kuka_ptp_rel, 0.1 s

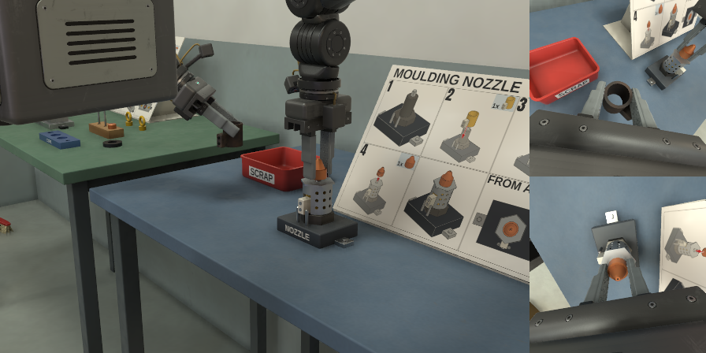R joints 92 5 -111 86 -70 3 88, 526 -58 115, 0 0 -100, 99 -13 0, 28. L joints 32 36 -24 105 -67 -20 -121, 568 178 148, 45 -65 -62, -82 -57 0, 38. Torso joints 842. Base. Camera -269 -645 395, 72 64 -28, 66 -75 -1

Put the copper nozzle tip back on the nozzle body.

R: PTP_REL {A1 0.11, A2 -0.11, A3 -0.28, A4 -0.08, A5 0.20, A6 0.17, A7 11.94}
R: GRIP(0.2)
L: PTP_REL {A1 -0.02, A2 -0.01, A3 0.01, A4 -0.04, A5 0.02, A6 0.01, A7 -0.06}
L: GRIP(0.0)
